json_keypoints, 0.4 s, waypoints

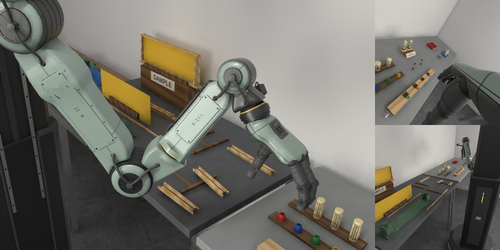R 557 267 287, 0 0 -100, 100 0 0, 115, tips 19 -13 148, 27 125 149, 5 126 150, -16 126 145. Base. Camera 813 -406 779, -54 71 -46, 78 63 4
{"arm": {"points": [557.7, 267.2, 407.0, 489.8, 267.3, 287.2, 625.0, 267.3, 286.8], "thumb": [19.4, -12.8, 147.5], "index": [27.3, 125.1, 149.1], "middle": [5.1, 125.7, 149.9], "ring": [-16.3, 126.1, 145.5]}, "base": [0.0, 0.0, 0.000]}

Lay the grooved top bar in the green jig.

{"arm": {"points": [557.0, 267.2, 407.2, 489.4, 267.3, 287.3, 624.6, 267.3, 287.2]}, "base": [-78.8, 0.0, 0.000]}
